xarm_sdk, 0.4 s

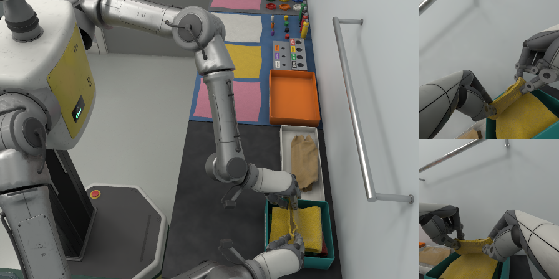R 701 -262 116, 36 76 -54, 88 -7 47, 0, tips 17 42 134, 18 59 135, 7 48 68, -11 46 61. L 705 -174 122, 48 -1 -88, -88 5 -48, 0, tips 17 -39 135, 18 -56 136, 7 -49 68, -11 -47 60. Base. Camera 525 -720 1036, -5 64 -77, 100 7 0
right.set_servo_cartesian([700.6, -262.5, 116.0, 139.2, -44.0, 116.1])
right.set_gripper_position(0)
right.move_thumb(17.2, 41.8, 133.6)
right.move_index(17.5, 59.1, 135.1)
right.move_middle(7.3, 48.2, 67.5)
right.move_ring(-11.0, 46.1, 60.5)
left.set_servo_cartesian([704.7, -173.8, 122.1, -151.5, 1.1, -92.8])
left.set_gripper_position(0)
left.move_thumb(16.6, -39.2, 135.3)
left.move_index(18.0, -56.1, 135.8)
left.move_middle(6.9, -48.7, 67.5)
left.move_ring(-10.8, -46.8, 60.3)
base.move(0.0, 0.0, 0.0)

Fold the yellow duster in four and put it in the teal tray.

right.set_servo_cartesian([697.1, -261.5, 114.7, 139.3, -43.9, 115.1])
right.move_thumb(18.0, 57.3, 128.0)
right.move_index(20.3, 43.1, 128.5)
right.move_middle(7.2, 48.2, 67.4)
right.move_ring(-11.0, 45.7, 60.4)
left.set_servo_cartesian([702.7, -173.4, 120.9, -151.3, 1.2, -93.8])
left.move_thumb(18.5, -59.8, 128.3)
left.move_index(20.8, -36.7, 128.0)
left.move_middle(6.9, -49.0, 67.6)
left.move_ring(-10.8, -46.1, 60.6)
base.move(0.2, -0.1, 0.0)
